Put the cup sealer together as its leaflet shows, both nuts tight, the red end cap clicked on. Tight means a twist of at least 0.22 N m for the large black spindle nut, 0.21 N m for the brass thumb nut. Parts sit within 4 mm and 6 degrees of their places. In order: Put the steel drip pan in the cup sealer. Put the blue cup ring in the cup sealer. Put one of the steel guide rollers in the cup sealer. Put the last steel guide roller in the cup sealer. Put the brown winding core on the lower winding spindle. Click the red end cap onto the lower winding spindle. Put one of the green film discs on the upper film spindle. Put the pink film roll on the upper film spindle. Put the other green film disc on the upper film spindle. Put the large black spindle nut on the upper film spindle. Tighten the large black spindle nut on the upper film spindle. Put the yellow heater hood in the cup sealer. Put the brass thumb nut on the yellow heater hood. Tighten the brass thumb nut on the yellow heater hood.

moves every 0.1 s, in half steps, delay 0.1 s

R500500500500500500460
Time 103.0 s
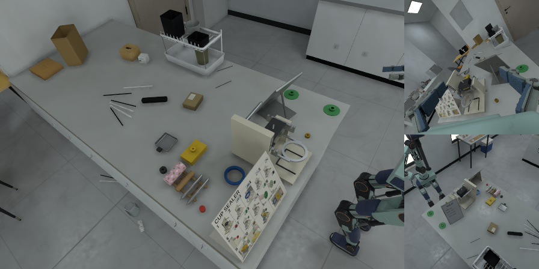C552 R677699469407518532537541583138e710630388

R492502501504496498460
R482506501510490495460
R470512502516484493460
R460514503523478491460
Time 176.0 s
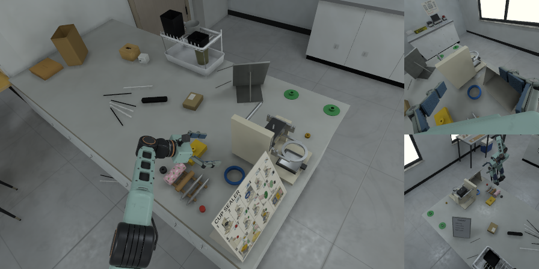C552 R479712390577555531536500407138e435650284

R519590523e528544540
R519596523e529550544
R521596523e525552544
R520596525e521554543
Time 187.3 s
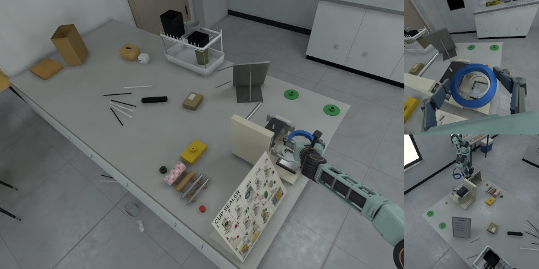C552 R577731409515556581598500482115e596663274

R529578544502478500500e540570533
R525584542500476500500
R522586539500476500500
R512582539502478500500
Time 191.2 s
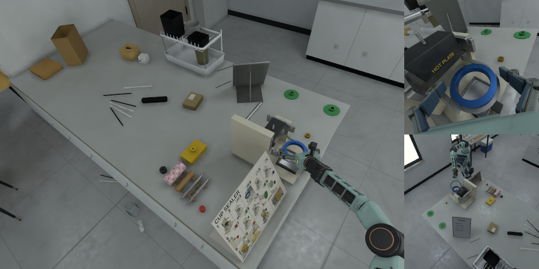C552 R582777429491555583599501511138e603702292

R504474474
R503456458
R499444450502500500500
R487434447502500500460
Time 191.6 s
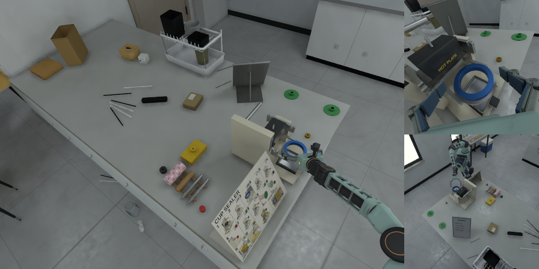C552 R582770422491554583599500511138e609698288

R473426444500502500460
R459420445500504500460e514438461
R451420447502504500460e504440464
R445424450502504500460e492438469
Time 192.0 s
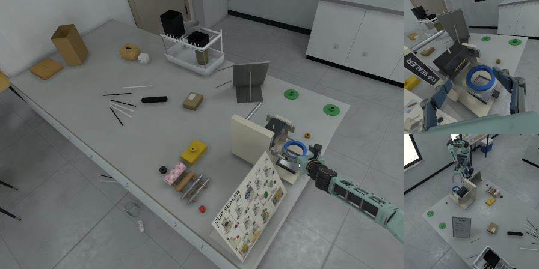C552 R575754410493553584600500508106e616686278

R437426454502504500460e482440475
R427432455502504500460e473444480
R421436457502504500463e465450486
R414444461500504500500e460458493
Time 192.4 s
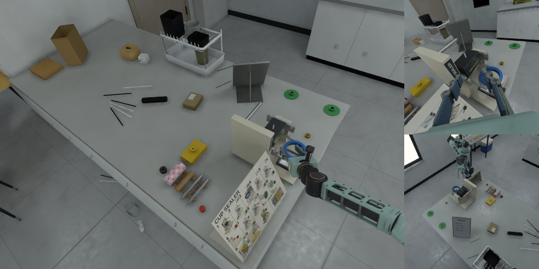C552 R561738400496551586600500505048e612673273

R408454464500504500500
R406464466502504500500
R402472470502504500500
R415482475502504500500
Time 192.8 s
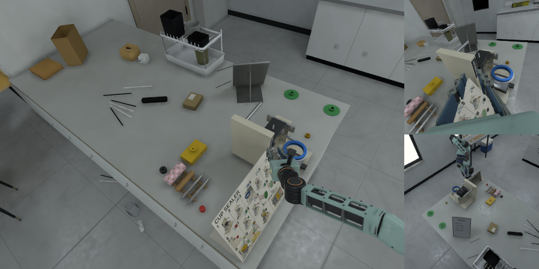C552 R541728392498550587600500502033e603665272

R437492484
R464496492
R486498497
hold
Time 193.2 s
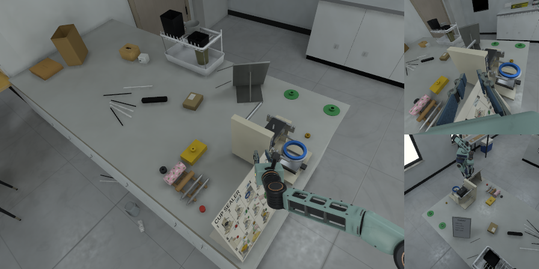C552 R530726389500549587600500500033e594663275

hold
B501501500
B504503497
B511506492
B519510486
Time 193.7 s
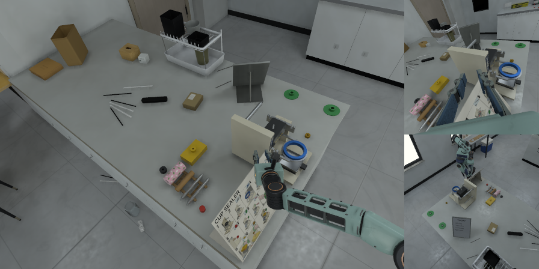C552 R529726389500549587600500501033e593663275

B527515480
B533519475
B540523470
B546526466
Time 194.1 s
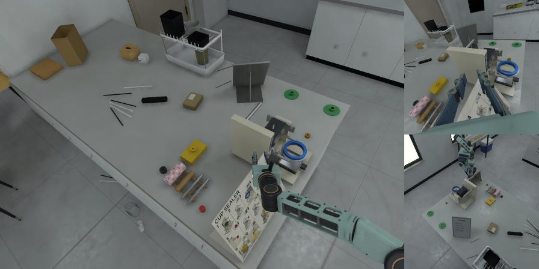C552 R528726386505549587600500495033e586663269

B550528463
B554530460
B558532457
B560533456
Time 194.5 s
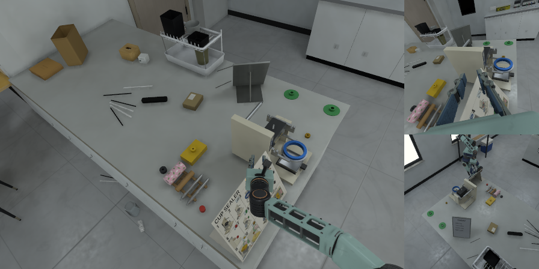C552 R525726382514549586599500484033e569663259

B561533455
B559532456
B559532456
B556531458
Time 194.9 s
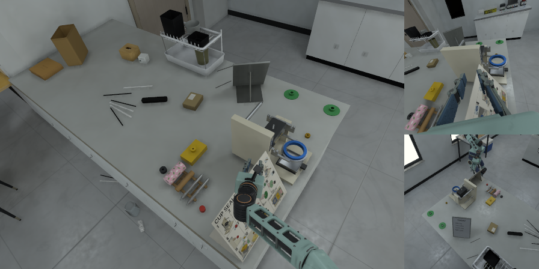C552 R520726377526549583595500470033e547663249

B554530460
B549527463
R500500500 B544524467
B538521472
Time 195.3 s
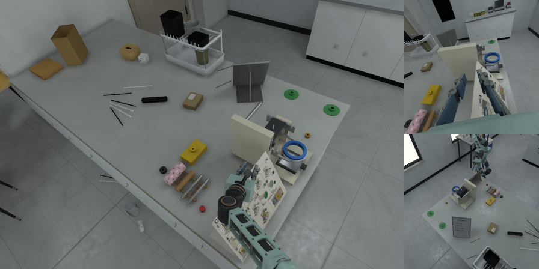C552 R515726374536549579591500459033e526663243

B532518476
B524514482
B517510487
B509506493
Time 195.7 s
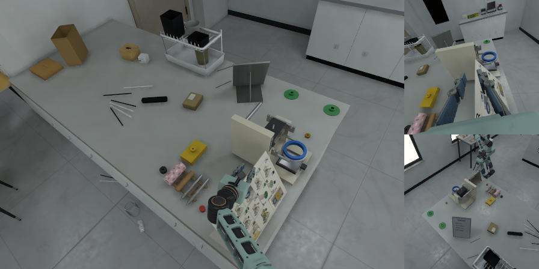C552 R512726372542549576588500452033e513663241

hold
hold
hold
hold
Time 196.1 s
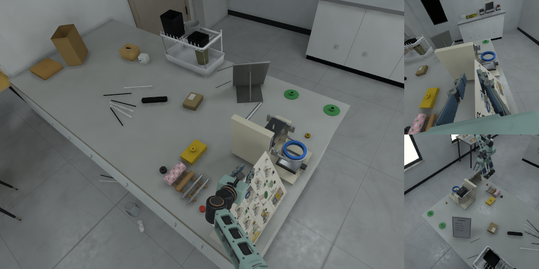C552 R511726371543549576587500451033e511663241

hold
hold
R475504510500502500500
R449508519500504500500
R422514527502506500500
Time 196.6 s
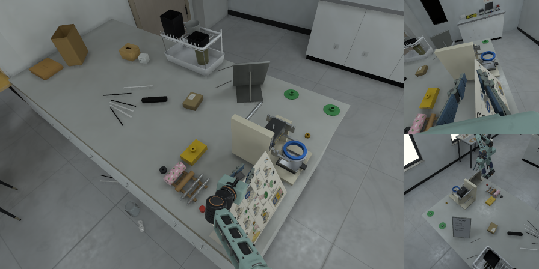C552 R510726372543549576587500450033e510663242

R410520528502506500500
R406532526502504498500e460530568
R406542522502504498500e460536568
R411552516502504498500e456538565
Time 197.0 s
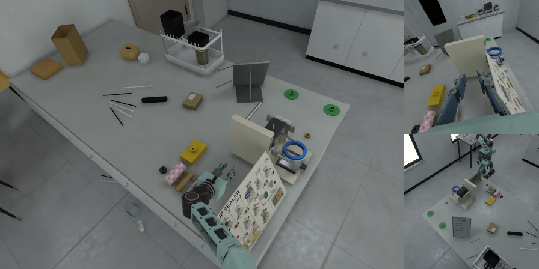C552 R491731378546548574585500447033e502667255

R413558513502504498500e452540561
R417566507502504498500e452546559
R424570505502504498500
R430576500502504500500
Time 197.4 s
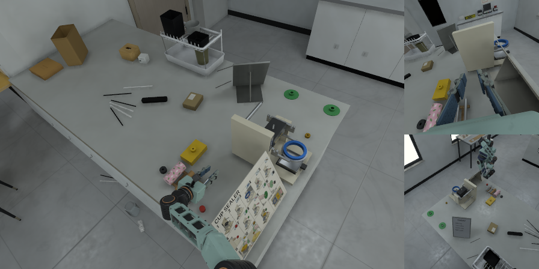C552 R472744381549547573583500444033e492677269

R432580498502504500500
R436582494502504498500
R440586492502504498500
R442588490502504498500e452568535
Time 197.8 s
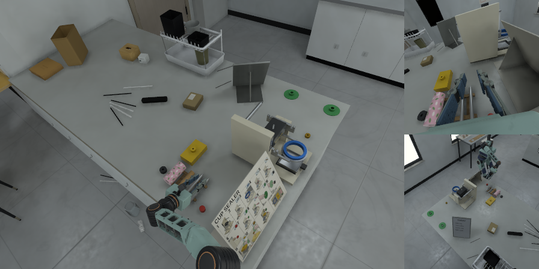C552 R457761380552545572581500441033e480688280

R446588491502504498500e452572531
R451586489502504500500e448570527
R453582489502502500500e449564521
R466564492502502500500e463548512
